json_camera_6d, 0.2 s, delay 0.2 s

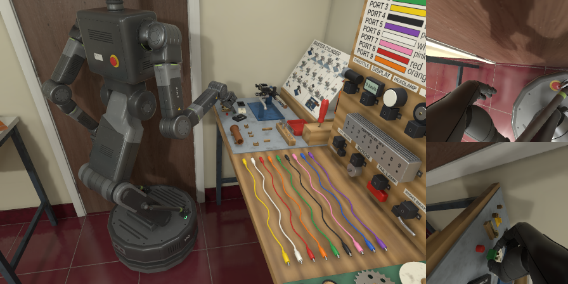R 111 -167 1452, 61 61 51, -16 -53 83, 6, tips 16 33 124, 16 62 125, 7 45 63, -10 43 56, -22 42 51. L -610 130 1579, 39 92 10, 71 -23 -67, 96, tips 15 12 123, 21 -106 124, 4 -106 125, -13 -107 122, -28 -104 102. Base. Camera 1484, 0 -84 -54
{"right": {"position": [0.111, -0.167, 1.452], "rotation": [-0.777, 0.587, 0.228, -0.158, -0.531, 0.832], "gripper": 0.006, "thumb": [0.016, 0.033, 0.124], "index": [0.016, 0.062, 0.125], "middle": [0.007, 0.045, 0.063], "ring": [-0.010, 0.043, 0.056], "little": [-0.022, 0.042, 0.051]}, "left": {"position": [-0.610, 0.130, 1.579], "rotation": [0.587, -0.330, 0.739, 0.711, -0.226, -0.666], "gripper": 0.096, "thumb": [0.015, 0.012, 0.123], "index": [0.021, -0.106, 0.124], "middle": [0.004, -0.106, 0.125], "ring": [-0.013, -0.107, 0.122], "little": [-0.028, -0.104, 0.102]}, "base": [0.000, 0.000, 0.000]}

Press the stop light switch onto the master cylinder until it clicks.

{"right": {"position": [0.111, -0.164, 1.454], "rotation": [-0.777, 0.588, 0.226, -0.159, -0.530, 0.833], "gripper": 0.000, "thumb": [0.018, 0.047, 0.120], "index": [0.018, 0.047, 0.120], "middle": [0.007, 0.045, 0.062], "ring": [-0.011, 0.042, 0.056], "little": [-0.021, 0.041, 0.052]}, "left": {"position": [-0.610, 0.130, 1.579], "rotation": [0.587, -0.331, 0.739, 0.711, -0.226, -0.666], "gripper": 0.096, "thumb": [0.015, 0.012, 0.123], "index": [0.021, -0.106, 0.124], "middle": [0.004, -0.106, 0.125], "ring": [-0.013, -0.107, 0.122], "little": [-0.028, -0.104, 0.102]}, "base": [0.000, 0.000, 0.000]}
